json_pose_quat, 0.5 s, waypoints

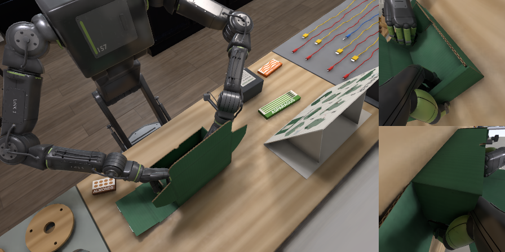R 514 -119 23, 76 -4 -65, 1 100 -4, 0, tips 15 34 124, 20 46 124, 4 50 123, -12 49 122, -28 50 110. L 476 118 26, 13 20 -97, -5 98 20, 16, tips 15 -35 122, 21 -67 125, 4 -67 124, -13 -65 121, -27 -66 109. Base. Camera 819 -171 807, -52 28 -81, 60 80 -10
{"right": {"position": [0.514, -0.119, 0.023], "rotation": [0.415, -0.005, 0.909, -0.022], "gripper": 0.000, "thumb": [0.015, 0.034, 0.124], "index": [0.020, 0.046, 0.124], "middle": [0.004, 0.050, 0.123], "ring": [-0.012, 0.049, 0.122], "little": [-0.028, 0.050, 0.110]}, "left": {"position": [0.476, 0.118, 0.026], "rotation": [0.066, -0.018, 0.992, 0.102], "gripper": 0.016, "thumb": [0.015, -0.035, 0.122], "index": [0.021, -0.067, 0.125], "middle": [0.004, -0.067, 0.124], "ring": [-0.013, -0.065, 0.121], "little": [-0.027, -0.066, 0.109]}, "base": [0.000, 0.000, 0.000]}

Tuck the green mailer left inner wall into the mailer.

{"right": {"position": [0.513, -0.121, 0.018], "rotation": [0.417, -0.006, 0.909, -0.023], "thumb": [0.018, 0.050, 0.118], "index": [0.020, 0.041, 0.121], "ring": [-0.012, 0.046, 0.120]}, "left": {"gripper": 0.000, "thumb": [0.018, -0.060, 0.111], "index": [0.020, -0.049, 0.119], "middle": [0.004, -0.059, 0.122], "ring": [-0.012, -0.063, 0.120], "little": [-0.027, -0.064, 0.109]}, "base": [-0.001, 0.000, 0.000]}
